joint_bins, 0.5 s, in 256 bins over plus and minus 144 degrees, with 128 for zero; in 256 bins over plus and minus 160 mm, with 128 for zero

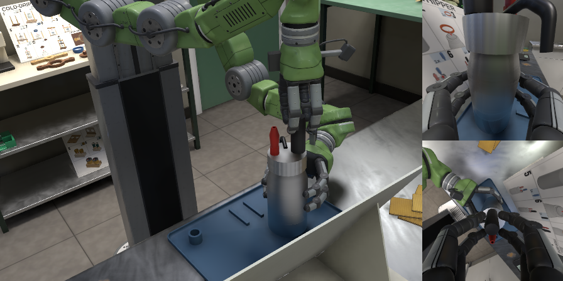R joints -25 69 9 39 110 159 160, 644 63 250, 0 0 -100, 90 -43 0, 20, tips 18 -19 146, 18 18 146, -18 18 147, -18 -19 147. L joints 9 17 1 73 106 -87 30, 633 44 89, 44 -89 -14, -90 -44 0, 72, tips 19 45 146, 18 -43 146, -18 -44 147, -18 45 147. Torso joints 732. Base. Camera 1205 -391 638, -78 38 -50, 48 87 -9

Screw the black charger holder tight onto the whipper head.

128 127 131 125 130 125 112 40 128 129 128 128 128 128 128 127 127 128 132 128 128 128 128 128 128 128 128 116 128 128 128 128 128 128 128 128 128 128 128 128 128 128 128 128
